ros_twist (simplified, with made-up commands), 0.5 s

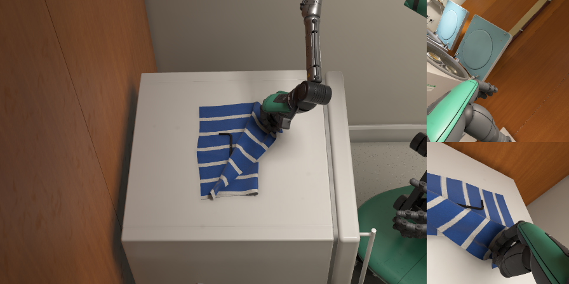R 385 -391 13, 0 1 -100, 17 -98 -1, 0, tips 16 46 120, 20 57 123, 4 57 123, -12 57 122, -28 59 109. L 450 53 232, 34 -94 2, -90 -34 -27, 96, tips 15 12 123, 21 -106 124, 4 -106 125, -13 -107 122, -28 -104 102. Camera 1227 397 1518, -37 -47 -80, -73 68 -6

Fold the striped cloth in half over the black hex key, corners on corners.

right_twist: {linear: {x: 0.005, y: -0.009, z: 0.024}, angular: {x: 0.00, y: 0.00, z: 0.01}}
right_gripper: {position: 0.000}
right_thumb: {thumb_x: 0.001, thumb_y: 0.004, thumb_z: -0.001}
right_index: {index_x: 0.001, index_y: -0.006, index_z: 0.000}
right_middle: {middle_x: 0.000, middle_y: -0.006, middle_z: 0.000}
right_ring: {ring_x: 0.000, ring_y: -0.007, ring_z: 0.000}
right_little: {little_x: 0.000, little_y: -0.006, little_z: 0.000}
left_twist: {linear: {x: 0.000, y: 0.000, z: 0.000}, angular: {x: 0.00, y: 0.00, z: 0.00}}
left_gripper: {position: 0.096}
left_thumb: {thumb_x: 0.000, thumb_y: 0.000, thumb_z: 0.000}
left_index: {index_x: 0.000, index_y: 0.000, index_z: 0.000}
left_middle: {middle_x: 0.000, middle_y: 0.000, middle_z: 0.000}
left_ring: {ring_x: 0.000, ring_y: 0.000, ring_z: 0.000}
left_little: {little_x: 0.000, little_y: 0.000, little_z: 0.000}
